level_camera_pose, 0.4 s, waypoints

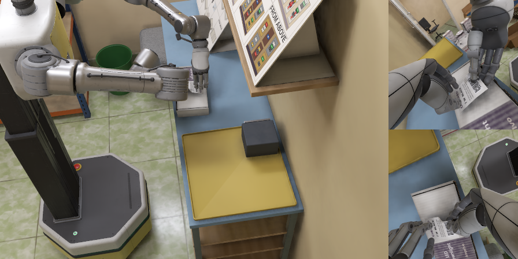R -124 1297 1300, 71 50 49, -33 86 -40, 0, tips 18 45 134, 25 56 136, 6 56 135, -11 51 132. L -60 1287 1315, -1 100 -2, -4 2 100, 23, tips 15 -31 134, 25 -70 136, 6 -70 135, -11 -71 131. Base. Camera 2170, -5 77 64, 100 6 0
R469824575571550549467586460000t500500500i500500500m500500500r500500500 L485822579499600498496502600023t500500500i500500500m500500500r500500500 B500500500

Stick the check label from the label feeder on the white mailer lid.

R469824575571550549467585460000t498510496i498492497m501497498r500501500 L485827579500600497495503600022t500499500
